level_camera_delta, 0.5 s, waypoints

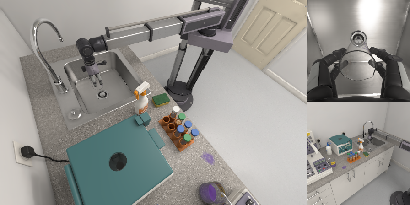R -300 720 624, 0 100 0, 54 0 -84, 55, tips 19 -37 146, 18 33 146, -18 34 146, -18 -37 146. Camera 1622, 9 83 55, 99 -11 0

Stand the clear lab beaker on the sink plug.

R500559500500500500485t500509499i500485496m500485497r500520496
